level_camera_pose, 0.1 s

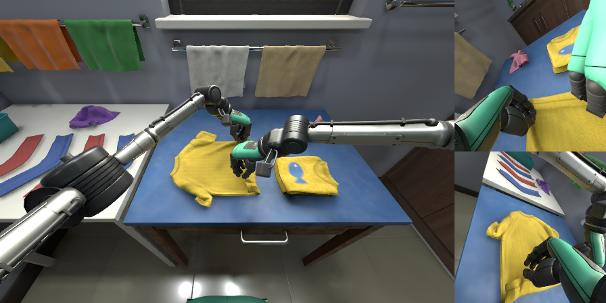R 45 409 304, 0 100 -1, -82 0 57, 4, tips 15 37 125, 21 56 125, 4 57 126, -13 57 122, -28 59 109. L 47 414 466, 1 100 0, -93 1 -37, 0, tips 15 -45 121, 21 -54 124, 4 -53 123, -13 -57 122, -28 -59 109. Base. Head 0 33. Camera 1216, 0 71 70, 100 0 0
R511602326500600499418500557004t500500500i500500500m500500500r500500500l500500500 L512604366501600500407501463000t500500500i500500500m500500500r500500500l500500500 B500500500 E500500

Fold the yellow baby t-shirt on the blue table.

R510603327500600499411500546004r500499499 L510604365499600500407500463000t500505503i500499501m500497502
